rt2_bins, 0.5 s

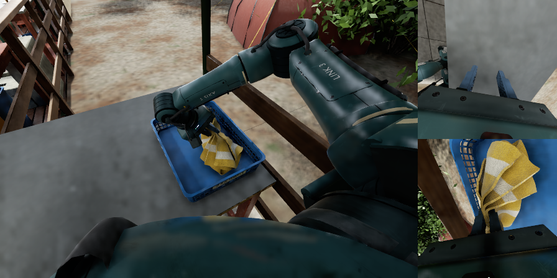R 453 -244 881, 1 -67 -74, -2 74 -67, 10. L 375 398 1014, 18 -1 -98, 98 0 18, 44. Base. Head -28 48. Camera 99 -37 1302, 59 -31 -74, -47 -88 0

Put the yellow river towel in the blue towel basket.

0 130 137 124 128 128 128 243 128 128 128 128 128 128 153 128 128 128 128 128
